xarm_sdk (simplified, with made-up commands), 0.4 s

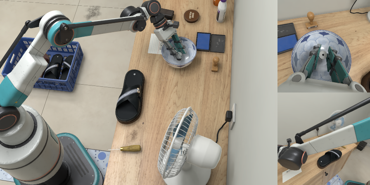R 848 -129 869, 13 -66 -74, -98 -19 0, 26. Camera 231 -857 2192, 22 44 -87, 81 -58 -8
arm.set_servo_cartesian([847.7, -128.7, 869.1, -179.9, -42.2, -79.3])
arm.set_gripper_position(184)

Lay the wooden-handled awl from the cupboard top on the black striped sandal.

arm.set_servo_cartesian([847.9, -128.9, 867.3, -179.9, -42.0, -79.3])
arm.set_gripper_position(299)
